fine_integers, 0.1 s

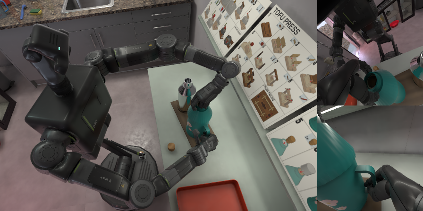R 550 120 897, -25 66 -71, 94 35 0, 0, tips 14 46 119, 25 49 125, 4 47 125, -10 42 60, -22 40 55. L 507 185 1092, 0 -1 -100, 82 57 -1, 62, tips 15 -8 125, 24 -85 125, 6 -85 126, -10 -40 66, -21 -39 60. Base. Camera 445 -368 1849, -15 56 -82, 98 17 -7
54999,11992,89727,-13926,-20021,-5719,0,1431,4561,11932,2519,4874,12527,369,4683,12501,-1008,4171,6012,-2167,4030,5474,50704,18463,109219,14511,27854,-135,6200,1499,-804,12462,2350,-8495,12518,606,-8512,12569,-976,-4014,6594,-2111,-3901,5970,0,0,0

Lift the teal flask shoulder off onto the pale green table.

54978,11986,89699,-13923,-20015,-5744,0,1110,4434,11981,2397,4613,12424,294,4934,12634,-1016,4165,6008,-2125,4043,5400,50698,18499,109230,14502,27866,-97,5324,1499,-1212,12462,2351,-8008,12518,606,-8030,12568,-980,-4022,6595,-2086,-3892,5972,10,-7,0
